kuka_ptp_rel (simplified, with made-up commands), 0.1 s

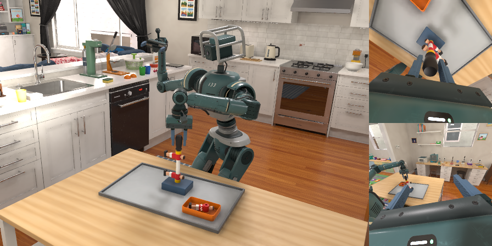R joints 38 66 44 112 -60 88 -12, 298 -359 557, 67 74 -7, 73 -65 21, 110. L joints 104 61 -93 90 -83 99 90, 480 359 233, -1 0 -100, 87 -49 -1, 39. Torso joints 398. Base. Camera 1136 1557 792, -47 -82 -32, -87 48 4

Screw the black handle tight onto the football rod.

L: PTP_REL {A1 -0.21, A2 -0.05, A3 0.16, A4 -0.28, A5 0.15, A6 0.04, A7 7.69}
